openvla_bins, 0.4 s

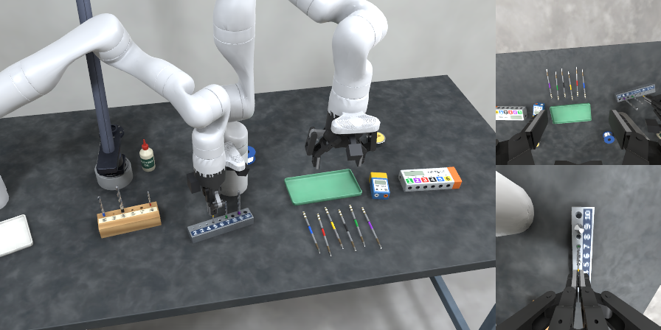R -89 103 1259, -1 73 68, 40 63 -67, 2. L 195 -8 1093, -1 73 68, -99 7 -8, 85. Camera 1025, 1 -73 -69

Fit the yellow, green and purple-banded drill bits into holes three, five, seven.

128 125 125 128 128 128 0 128 128 128 128 128 128 255
